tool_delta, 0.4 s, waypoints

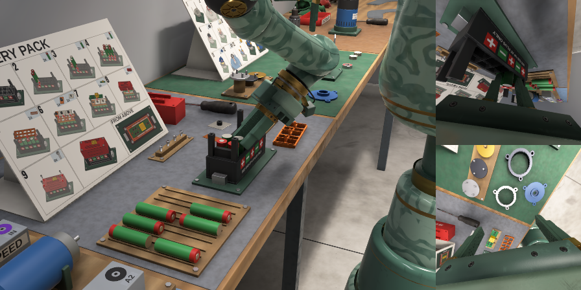R 193 263 1294, 0 100 0, 98 0 20, 110. L 50 395 874, -66 71 -24, 33 -1 -94, 30. Base. Camera 467, 0 42 91, 100 0 0

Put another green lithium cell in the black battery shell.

R500499499500500499500 L494500494500500499505 B500500500
